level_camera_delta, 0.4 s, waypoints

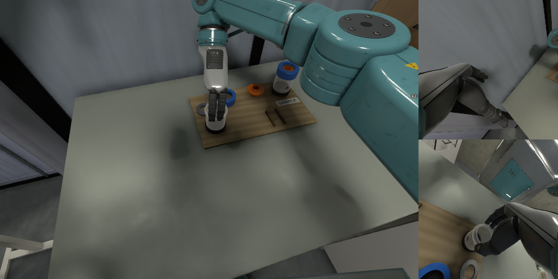R 20 351 348, 0 100 0, -4 0 -100, 53, tips 15 12 125, 21 80 125, 4 79 125. L -280 17 339, 0 100 0, 7 0 -100, 96, tips 15 12 123, 21 -106 124, 4 -106 125. Camera 1280, 0 82 57, 100 0 0

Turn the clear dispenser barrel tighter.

R500504500500504500482t500513499i500492499m500495499 L500500500
